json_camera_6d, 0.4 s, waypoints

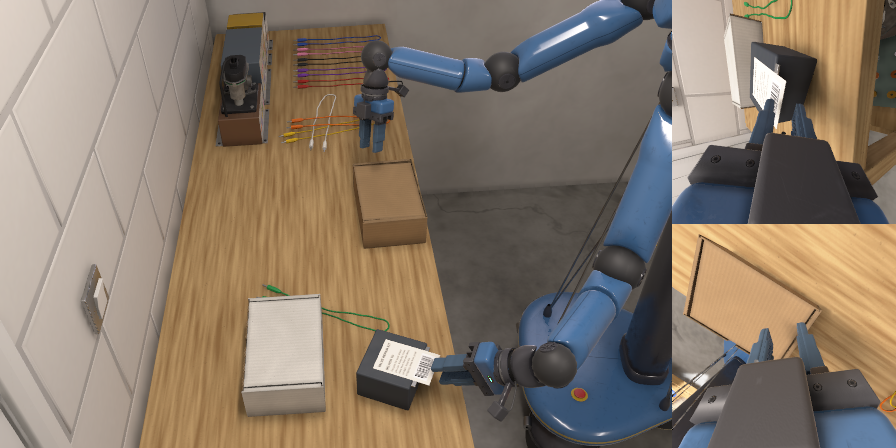R 90 -201 1770, -4 91 42, -69 -33 64, 34. L 206 284 1343, -77 17 61, 50 76 42, 26. Base. Camera 2056, -5 -74 -67
{"right": {"position": [0.090, -0.201, 1.770], "rotation": [-0.720, 0.265, -0.642, -0.693, -0.325, 0.644], "gripper": 0.034}, "left": {"position": [0.206, 0.284, 1.343], "rotation": [0.389, -0.629, 0.673, 0.501, 0.757, 0.419], "gripper": 0.026}, "base": [0.000, 0.000, 0.000]}

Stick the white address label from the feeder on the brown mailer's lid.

{"right": {"position": [0.089, -0.201, 1.770], "rotation": [-0.720, 0.265, -0.641, -0.693, -0.325, 0.644], "gripper": 0.034}, "left": {"position": [0.182, 0.272, 1.346], "rotation": [0.387, -0.633, 0.670, 0.505, 0.754, 0.420], "gripper": 0.026}, "base": [0.000, 0.000, 0.000]}
